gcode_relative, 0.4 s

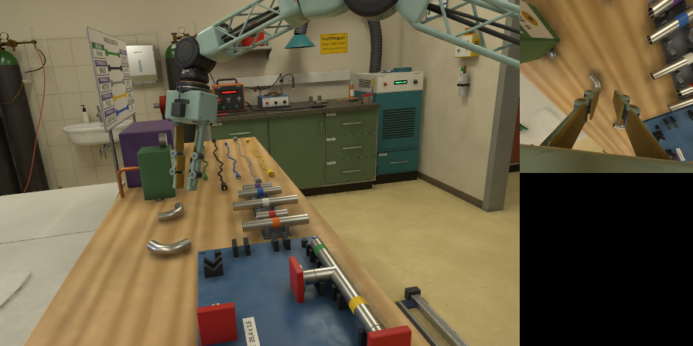R 958 -514 105, 19 19 -96, -77 63 -2, 37. Base. Camera 879 448 394, -13 -95 -29, -99 15 -6

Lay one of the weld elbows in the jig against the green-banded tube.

G91 G1 X17.8 Y-18.9 Z-13.7 A3.6 B-0.6 C1.5 S36.6
